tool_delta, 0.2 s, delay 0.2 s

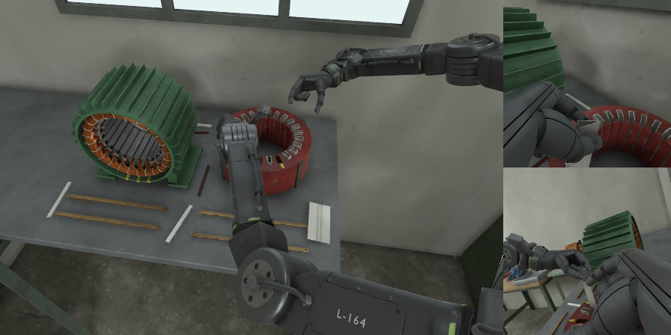R 135 514 678, -27 37 -89, -95 -23 20, 39, tips 13 4 105, 13 75 106, 5 37 62, -8 33 55, -18 33 50. L -20 548 624, 42 70 57, 78 4 -62, 0, tips 14 -33 104, 14 -47 104, 6 -36 57, -8 -35 50, -18 -34 45. Base. Camera 742, 0 75 67, 100 0 0

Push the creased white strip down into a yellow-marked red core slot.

R500500500500500500501i500500500m500501500r500500500l500500500 L495501500501504500500t500499500i500501500m500500500r500500499l500500500 B500500500
